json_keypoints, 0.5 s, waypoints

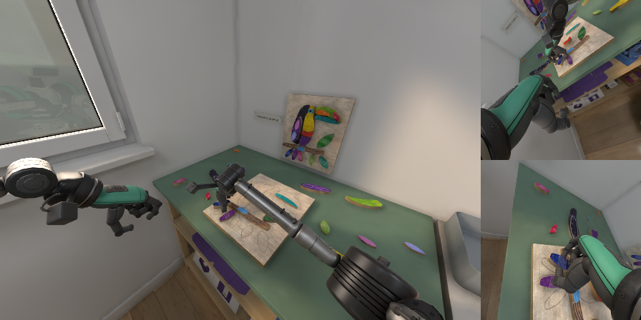R 610 91 845, -1 0 -100, 95 31 -1, 11, tips 17 28 107, 18 64 108, 7 45 64, -10 42 57, -22 41 52. L 437 270 945, -1 0 -100, -77 64 1, 17, tips 17 -25 106, 17 -69 108, 6 -43 74, -10 -40 66, -21 -39 60. Base. Camera 168 4 1288, 87 4 -48, 4 -100 -1
{"right": {"points": [610.8, 91.0, 965.2, 595.3, 86.2, 845.3, 624.7, 95.8, 845.2], "thumb": [17.4, 28.3, 106.6], "index": [17.7, 64.0, 108.4], "middle": [6.6, 44.5, 64.4], "ring": [-9.6, 42.3, 57.3], "little": [-21.7, 41.2, 51.8]}, "left": {"points": [438.3, 269.7, 1065.3, 423.1, 281.7, 945.5, 451.4, 258.0, 945.2], "thumb": [16.9, -24.5, 106.4], "index": [16.9, -69.4, 107.6], "middle": [6.3, -43.5, 74.1], "ring": [-9.9, -40.3, 66.0], "little": [-20.9, -38.7, 59.6]}, "base": [0.0, 0.0, 0.000]}

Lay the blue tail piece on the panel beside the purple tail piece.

{"right": {"points": [609.1, 92.0, 941.6, 598.7, 89.0, 821.6, 617.8, 94.9, 821.5], "thumb": [17.8, 29.6, 105.6], "index": [18.1, 58.8, 106.6], "middle": [6.6, 44.7, 65.1], "ring": [-9.7, 42.5, 57.3], "little": [-21.1, 40.4, 52.3]}, "left": {"points": [438.0, 269.5, 1065.1, 422.8, 281.5, 945.3, 451.1, 257.9, 945.0], "thumb": [16.8, -24.6, 106.3], "index": [16.6, -70.0, 108.3], "middle": [6.3, -43.5, 74.2], "ring": [-10.0, -40.0, 65.1], "little": [-21.4, -39.0, 58.9]}}
